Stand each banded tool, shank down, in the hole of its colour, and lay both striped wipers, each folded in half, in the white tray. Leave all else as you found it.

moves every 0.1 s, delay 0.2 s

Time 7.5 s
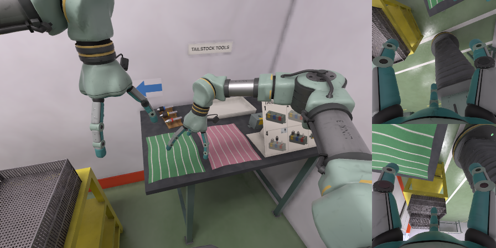C537 R505614367478597493490490401142t500418647i571541647m429541647e578544335 L462559325500600500592500539142t500582647i571459647m429459647e411509277

R539483510502521480500e488473497
R537482509502520482500e489475496
R534482507503518484500e490478496
R530483505503517486500e491481496
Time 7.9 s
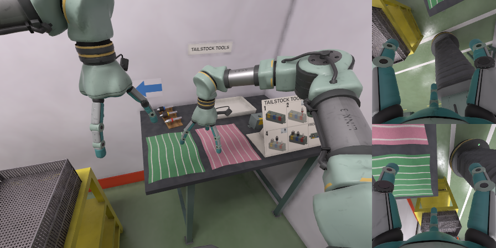C537 R520610371501600496464497407142t500418647i571541647m429541647e576533334 L462559325500600500592500539142t500582647i571459647m429459647e411509277

R524484504503514489500e492484497
R520485503503512491500
R515488502502509493500
R510492501501506495500
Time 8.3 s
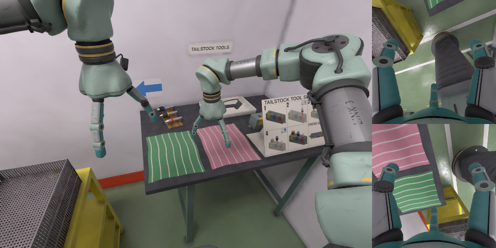C537 R530604373515599497447506415142t500418647i571541647m429541647e574525332 L462559325500600500592500539142t500582647i571459647m429459647e411509277

R505495499
hold
R500498498
hold
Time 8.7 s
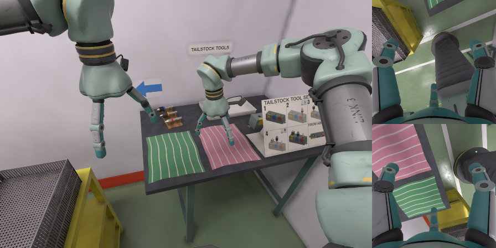C537 R534602374520598497442510419142t500418647i571541647m429541647e573523331 L462559325500600500592500539142t500582647i571459647m429459647e411509277

hold
hold
hold
R499498497
R499497496
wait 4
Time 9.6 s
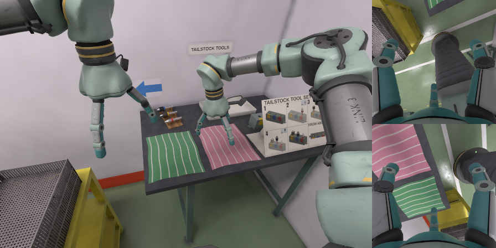C537 R534602373521598497442510419142t500418647i571541647m429541647e573523331 L462559325500600500592500539142t500582647i571459647m429459647e411509277

B503497505
B511491516
B521484531
R500501503500500500500 B530478544
B537473556
